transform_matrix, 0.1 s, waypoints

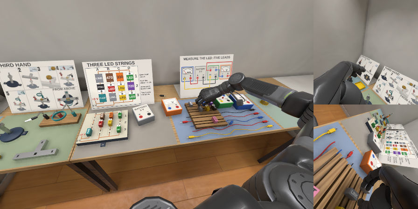R 444 -532 81, 35 -11 -93, 29 96 0, 25, tips 15 27 124, 24 66 125, 6 67 126, -10 40 66, -22 39 60. L 434 367 441, 77 -22 -60, -50 -79 -35, 96, tips 15 12 123, 21 -106 124, 4 -106 125, -13 -107 122, -28 -104 102. Base. Head -25 40. Camera 98 -37 560, 65 -33 -69, -43 -90 3
right matrix: -0.891 0.295 0.345 0.444 0.275 0.956 -0.106 -0.532 -0.361 0.001 -0.933 0.081; gripper: 0.025; thumb: 0.015 0.027 0.124; index: 0.024 0.066 0.125; middle: 0.006 0.067 0.126; ring: -0.010 0.040 0.066; little: -0.022 0.039 0.060
left matrix: 0.397 -0.502 0.769 0.434 -0.568 -0.792 -0.224 0.367 0.721 -0.348 -0.599 0.441; gripper: 0.096; thumb: 0.015 0.012 0.123; index: 0.021 -0.106 0.124; middle: 0.004 -0.106 0.125; ring: -0.013 -0.107 0.122; little: -0.028 -0.104 0.102
base: 0.000 0.000 0.000
head: -0.444 0.699

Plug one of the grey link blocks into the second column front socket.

right matrix: -0.891 0.295 0.345 0.443 0.275 0.956 -0.106 -0.533 -0.361 0.000 -0.933 0.061; middle: 0.006 0.068 0.125; little: -0.021 0.039 0.059
left matrix: 0.396 -0.502 0.769 0.434 -0.568 -0.792 -0.224 0.367 0.722 -0.348 -0.598 0.441
base: 0.000 0.001 0.000
head: -0.442 0.697
